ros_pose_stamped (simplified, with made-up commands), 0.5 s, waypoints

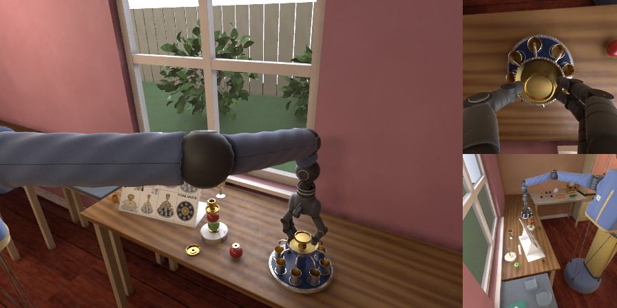R 770 -815 152, 0 -1 -100, 9 100 -1, 61, tips 0 -42 177, 15 40 178, -15 41 178. Base. Camera -63 -1069 898, 75 49 -44, 53 -85 -4
pose: {position: {x: 0.7705, y: -0.8152, z: 0.1522}, orientation: {x: -0.045, y: -0.999, z: 0.007, w: 0.002}}
gripper: {position: 0.0607}
thumb: {thumb_x: 0.0000, thumb_y: -0.0425, thumb_z: 0.1765}
index: {index_x: 0.0152, index_y: 0.0404, index_z: 0.1778}
middle: {middle_x: -0.0152, middle_y: 0.0410, middle_z: 0.1783}
base: {forward: 0.0000, left: 0.0000, turn_left: 0.000}

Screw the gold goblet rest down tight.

pose: {position: {x: 0.7694, y: -0.8152, z: 0.1543}, orientation: {x: 0.442, y: -0.897, z: 0.004, w: 0.004}}
gripper: {position: 0.0608}
thumb: {thumb_x: 0.0000, thumb_y: -0.0422, thumb_z: 0.1765}
index: {index_x: 0.0152, index_y: 0.0408, index_z: 0.1778}
middle: {middle_x: -0.0152, middle_y: 0.0414, middle_z: 0.1783}
